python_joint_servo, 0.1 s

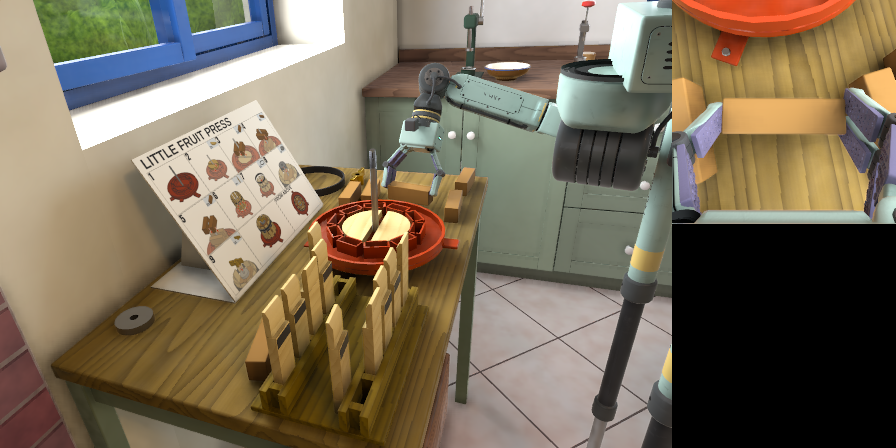R joints 102 74 -76 106 -69 99 -72, 555 -253 828, 10 54 -84, 98 -19 0, 98. Torso joints 607. Base. Camera 329 721 1259, 35 -82 -46, -93 -36 -7
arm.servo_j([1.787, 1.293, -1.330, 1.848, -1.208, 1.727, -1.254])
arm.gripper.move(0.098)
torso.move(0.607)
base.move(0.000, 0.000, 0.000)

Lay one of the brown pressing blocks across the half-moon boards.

arm.servo_j([1.748, 1.339, -1.276, 1.897, -1.139, 1.740, -1.184])
arm.gripper.move(0.089)
